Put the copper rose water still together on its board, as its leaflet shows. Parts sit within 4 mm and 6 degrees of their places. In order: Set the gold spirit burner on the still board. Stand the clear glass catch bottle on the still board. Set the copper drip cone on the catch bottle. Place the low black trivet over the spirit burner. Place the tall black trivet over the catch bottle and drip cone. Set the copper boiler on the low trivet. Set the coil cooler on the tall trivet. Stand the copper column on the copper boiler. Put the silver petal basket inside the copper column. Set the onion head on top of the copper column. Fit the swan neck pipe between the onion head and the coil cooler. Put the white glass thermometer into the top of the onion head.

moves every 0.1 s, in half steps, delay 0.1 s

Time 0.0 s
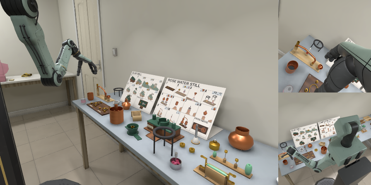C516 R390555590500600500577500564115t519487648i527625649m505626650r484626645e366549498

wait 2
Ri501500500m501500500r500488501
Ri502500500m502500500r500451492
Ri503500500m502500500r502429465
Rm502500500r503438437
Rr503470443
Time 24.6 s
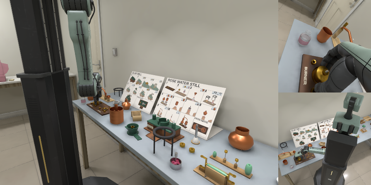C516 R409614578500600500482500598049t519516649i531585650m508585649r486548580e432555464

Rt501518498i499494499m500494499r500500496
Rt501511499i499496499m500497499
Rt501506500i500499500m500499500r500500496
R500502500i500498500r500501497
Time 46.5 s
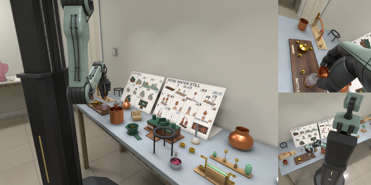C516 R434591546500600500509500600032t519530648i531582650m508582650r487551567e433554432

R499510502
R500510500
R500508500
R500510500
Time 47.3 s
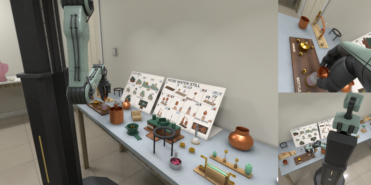C516 R434595546500600500509500600032t519530648i531582650m508582650r487551567e433554431

R500508500
R500508500
R500510500
hold
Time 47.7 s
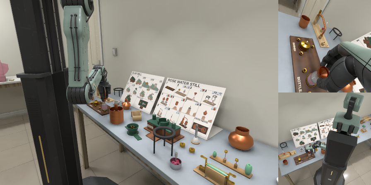C516 R434597546500600500509500600032t519530648i531582650m508582650r487551567e433554431

hold
Rt500508498i500496499m500496499
Rt500503500i500499500m500499500
Rt500499500i500501500m500501500
hold
Rt500499500i500501500m500501500
R500500500i500501500m500501500
Rt500497500i500503500m500503500
Rt500493500i500507500m500507500r500499504
Rt500492500i500507500m500508500r500497507
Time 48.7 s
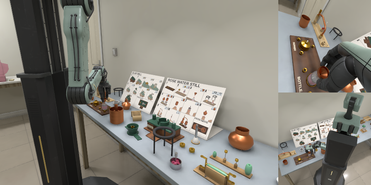C516 R434598546500600500509500600039t519527649i531585650m508585650r487551567e433554431

Rr500498509
Rr500498507
Ri500501500r500500505
Rr500500503
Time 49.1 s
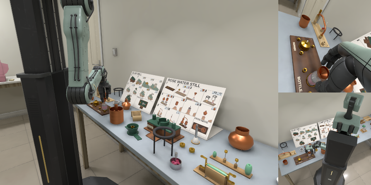C516 R434598546500600500509500600052t519520649i531591650m508592650r487548577e433554431

Rr500500502
hold
Rr500500501
hold
R500498500
R500490500
R500478502
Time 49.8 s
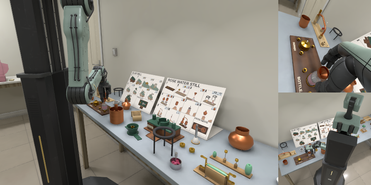C516 R434597546500600500509500600053t519520649i531592650m508592650r487548580e433554431

R502466510
R504458524t500498500i500502500m500502500
R507454554t500495500i500505500m500505500
R511456580t500492500i500509500m500508500
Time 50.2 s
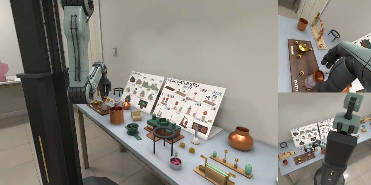C516 R434590549500600501509499600053t519520649i531592650m508592650r487548580e433555435

R513460596500498500500t500490500i500511500m500510500
R514462600500496500500t501489500i500511500m500511500
R514462600t501488500i500511500m500512500
R514460600500498500500t500488500i500511500m500511500
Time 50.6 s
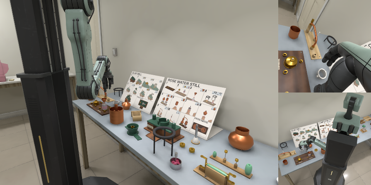C516 R436582569500600500508500600075t519509649i531604650m508603650r487548580e434556458

R514460600t500488500i500511500m500511500
R514460600502498500500t500489500i499509500m500511500
R516462599502496500500t500489499i500510499m500511500
R516462599m500508500
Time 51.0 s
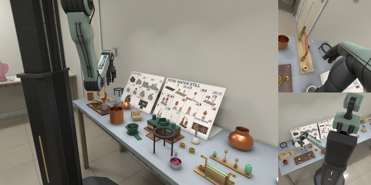C516 R439573591499600499506501600105t519494649i531618650m508618650r487548580e436551483

R514462600502498500500i500505499
R513462598502498500500
R512464592502498500500
R511468582
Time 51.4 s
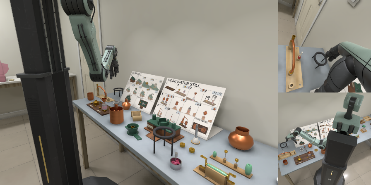C516 R442565613500600499504501600115t519487648i531626649m508625650r487548580e439541505

R508478560
R505486536
R502494516
hold
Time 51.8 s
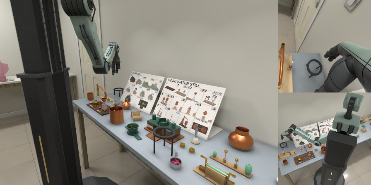C516 R444559627500600499503501600115t519487647i531626649m508625650r487548580e440532517

R500500498
hold
hold
R500508500e500508498
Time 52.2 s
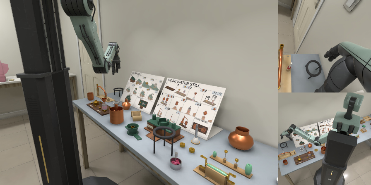C516 R444559628500600500503500600115t519487647i531626649m508625650r487548580e440532517

R500518500e500520500
R500532500e500532500
R500542500e500540498
R500550500e499544496
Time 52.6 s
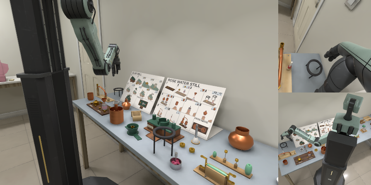C516 R444565628500600500503500600115t519487647i531626649m508625650r487548580e440538517

R500548500e499544496
R500542500e500542498
R500538498e500542498
R500542498e500542498
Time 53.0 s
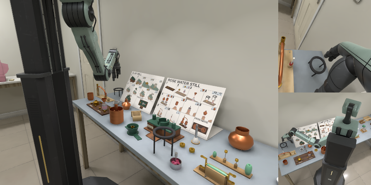C516 R444575628500600500503500600115t519487647i531626649m508625650r487548580e440547517

R500540500e500540500
R500538500e500540500
R500540500e500542500
R500542500e500542500
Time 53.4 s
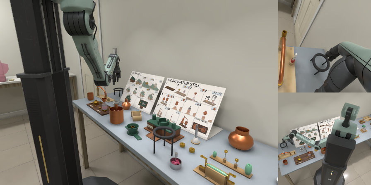C516 R444584628500600500503500600115t519487647i531626649m508625650r487548580e440557517

R500542500e500542500
R500540500e500542500
R500538500e500542500
R500530500e500540502
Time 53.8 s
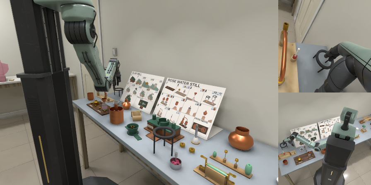C516 R444592628500600500503500600115t519487647i531626649m508625650r487548580e440564517

R500516500e500526502
hold
R500500500
R500502498
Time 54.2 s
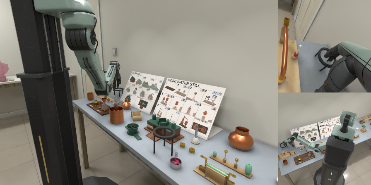C516 R444596628500600500503500600115t519487647i531626649m508625650r487548580e440569517

hold
hold
R503500514
R506500532
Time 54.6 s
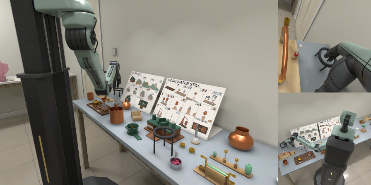C516 R444597629500600500503500600115t519487647i531626649m508625650r487548580e440568518

R507500556500498500500
R509504574
R511504571502498500500
R509508562
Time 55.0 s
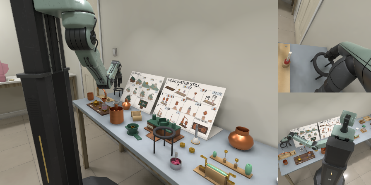C516 R446598643500600499502501600115t519487647i531626649m508625650r487548580e442557529

R507512556504498499500
R507512548
R507512537
R504508524
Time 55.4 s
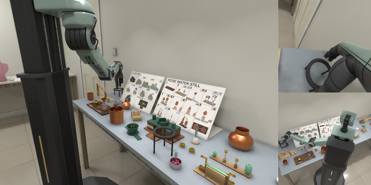C516 R448600653500600499500501600115t519487647i531626649m508625650r487548580e443547536

hold
R500500502
hold
R500500500500500500500
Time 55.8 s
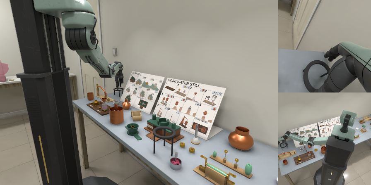C516 R448601655500600500501500600115t519487647i531626649m508625650r487548580e443543539

hold
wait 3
R500512498
R500524498
R500526498
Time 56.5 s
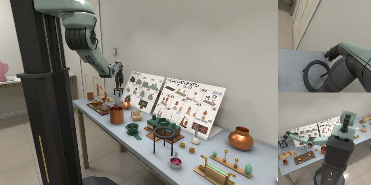C516 R448602655500600500501500600115t519487647i531626649m508625650r487548580e443543539

R500520500
hold
R500502500
hold
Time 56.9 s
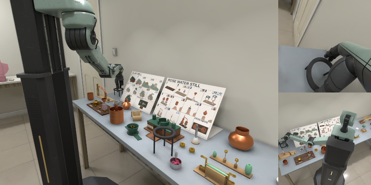C516 R448606655500600500501500600115t519487647i531626649m508625650r487548580e443543539

Rt500506501i500495501m500499500
Rt500510501i500491501m500495500
Rt500512501i500489501m500492500
Rt500511500i500489500m500489500
Rt500499500i500495500m500489500
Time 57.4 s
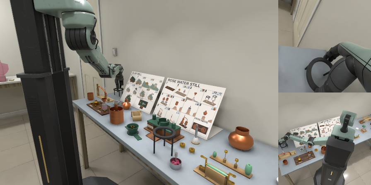C516 R448606655500600500501500600101t519497649i531616650m508619650r487548580e443543539

Rt500505501i500498501m500499500
Rt501518501i499494501m500497500r500500497
Rt501532501i499489501m500494500r500500496
R500498500t501532500i499485501m500488500
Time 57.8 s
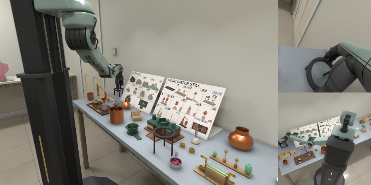C516 R448606655500600500501500600097t519500649i531615650m508616650r487549578e443543539

R500490500t501530499i499482501m500485499r500500497
R500482500r500500497
R500474498r500500497
R500470498m500486500r500501497
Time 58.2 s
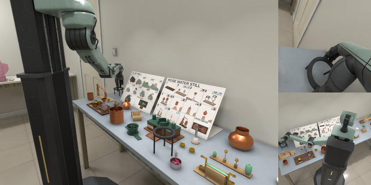C516 R448604655500600500501500600096t519500649i531615650m508616650r487549574e443544539

R500480500t502531499r500501497
hold
Rr500501497
hold
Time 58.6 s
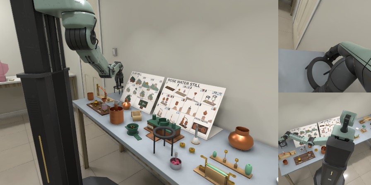C516 R448601655500600500501500600096t519500649i531615650m508616650r487550570e443543539

R500498498
R499492488r500501498
R498484476
R499476463
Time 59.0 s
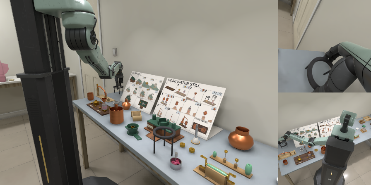C516 R448599652500600500501500600096t519500649i531615650m508616650r487551568e443547536

R499470451
R497468443498502500500
R493466438
R490464432498502500500
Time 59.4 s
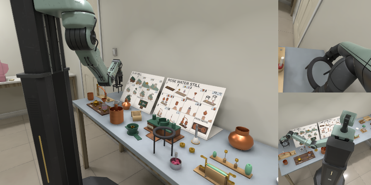C516 R447592640500600501502499600096t519500649i531615650m508616650r487551567e442559527

R486464425498504500500
R480464416498504500500
R473468412498504500500
R464474410496504499500
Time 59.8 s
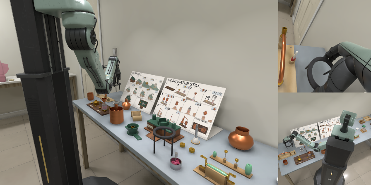C516 R443584623500600502505498600096t519500649i531615650m508616650r487551567e439570516

R456482410496504499500
R448492412498504500500
R441500416496504501500
R437506418496504501500
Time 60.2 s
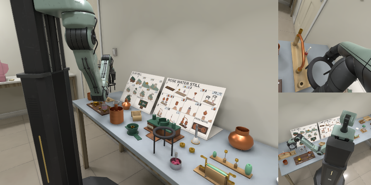C516 R434582605501600502508498600096t519500649i531615650m508616650r487551567e435577507

R436510421496504501500
R432512422496504499500
R431512426
R432514432498502500500
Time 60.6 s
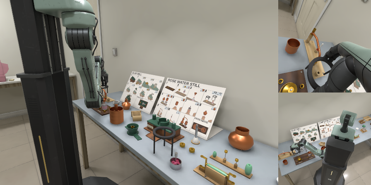C516 R418585586501600501511499599096t519500649i531615650m508616650r487551567e428585492

R446520445
R463530464
R479540482
R492550494
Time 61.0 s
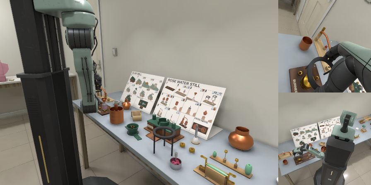C516 R409590578501600501512499599096t519500649i531615650m508616650r487551567e426588484

R498546499
R500534500
R500518500
hold
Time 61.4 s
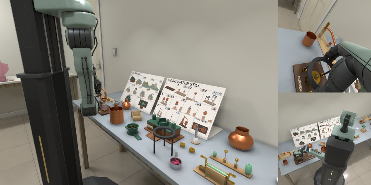C516 R409599577501600500512500599096t519500649i531615650m508616650r487551567e427590478

Rt503530500i498483502
hold
hold
R500502500
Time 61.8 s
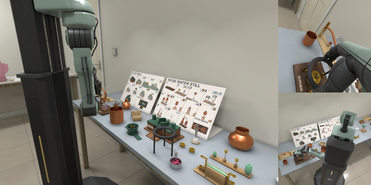C516 R409599577501600500512500599095t521500649i531615650m508615650r487551567e427590478

R500506500
R500508500
R500508500502500500500
R500510500
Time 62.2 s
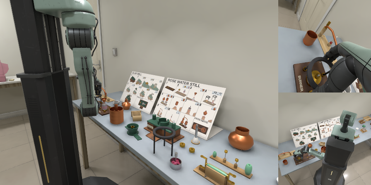C516 R409601577501600501512499599096t521500649i531615650m508615650r487551567e427590477

R500510500t500531499i498483501
R500510500
R500510500
R500506498
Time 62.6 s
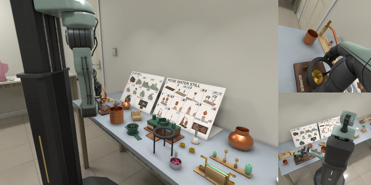C516 R409603578501600501512499599096t520500649i530615650m508615650r487551567e428590475

hold
R500502500
hold
R500500500
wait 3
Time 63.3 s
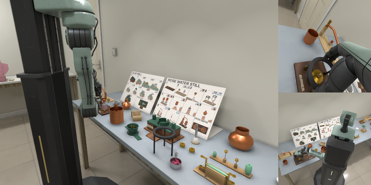C516 R409603577501600501512499599097t519499648i531615650m508616650r487551567e428590475

hold
R500500500
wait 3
Rt500520501i499489501m501491500
Rt500505500i500497500m500498500
Rt500499500i500501500m500501500
R500502500
Rt500500501i500501500m500501500
Rt500500501i500501500m500501500
Rt500497500i500504500m500504500
Rt500492499i500507500m500508500r500498504
Rt500490499i500507500r500497507
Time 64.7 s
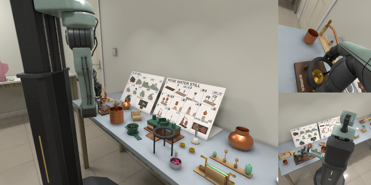C516 R409603577501600501512499599102t519497649i531618650m508618650r487551567e428590475

Rt500493499i500503500r500497508
Rm500501500r500499507
Rm500499500r500500505
Rr500501504
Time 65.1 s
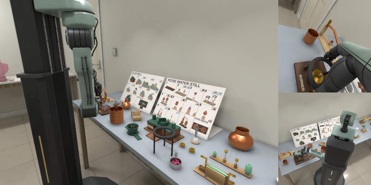C516 R409603577501600501512499599115t519488648i531624650m508625650r487548577e428590475

hold
Rr500500501
hold
hold
R500488500
